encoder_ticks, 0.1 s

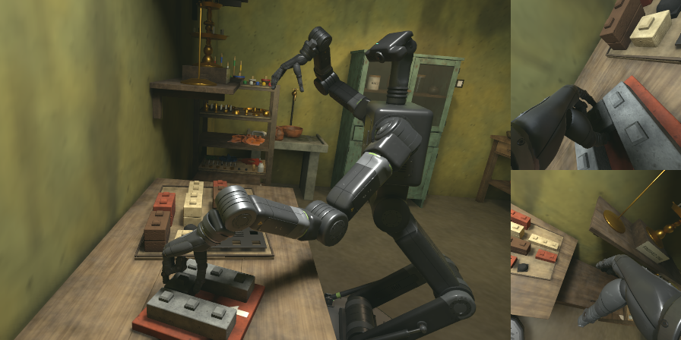R joints 118 41 -63 109 -92 111 -115, 406 -162 1240, 0 0 -100, 100 0 0, 96, tips 15 -12 123, 21 106 124, 4 106 125, -13 107 122, -28 104 102. L joints 40 33 39 66 22 -83 -55, 492 645 854, 3 20 -98, -100 9 -1, 40, tips 15 -9 125, 15 -84 126, 6 -45 63, -10 -43 56, -22 -42 51. Torso joints 272. Base. Camera 232 1209 1324, 19 -93 -31, -97 -22 8
3394,2520,1333,3291,996,3311,742,96,15,-12,123,21,106,124,4,106,125,-13,107,122,-28,104,102,2503,2420,2492,2802,2296,1107,1420,40,15,-9,125,15,-84,126,6,-45,63,-10,-43,56,-22,-42,51,272,0,0,2048

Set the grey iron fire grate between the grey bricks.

3394,2520,1333,3290,996,3311,741,96,15,-12,123,21,106,124,4,106,125,-13,107,122,-28,104,102,2534,2398,2477,2856,2258,1052,1472,58,15,4,125,15,-98,126,6,-44,69,-10,-41,63,-22,-40,56,272,0,0,2048
